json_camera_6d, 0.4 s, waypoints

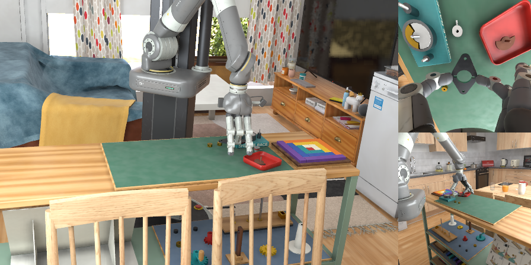R 121 27 1663, -6 94 34, 13 35 -93, 48, tips 0 -37 159, 30 114 166, 0 34 160, -30 106 171. Base. Camera 1494, 6 -94 -35
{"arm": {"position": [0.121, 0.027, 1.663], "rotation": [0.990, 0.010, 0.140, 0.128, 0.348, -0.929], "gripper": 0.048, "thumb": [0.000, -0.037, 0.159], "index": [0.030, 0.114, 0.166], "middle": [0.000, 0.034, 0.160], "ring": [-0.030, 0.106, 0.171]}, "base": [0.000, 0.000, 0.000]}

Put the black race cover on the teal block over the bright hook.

{"arm": {"position": [0.173, -0.018, 1.726], "rotation": [0.960, -0.043, 0.276, 0.273, 0.349, -0.896], "gripper": 0.033, "thumb": [0.000, -0.024, 0.154], "index": [0.030, 0.104, 0.172], "middle": [0.000, 0.014, 0.152], "ring": [-0.030, 0.101, 0.173]}, "base": [0.000, 0.000, -0.001]}
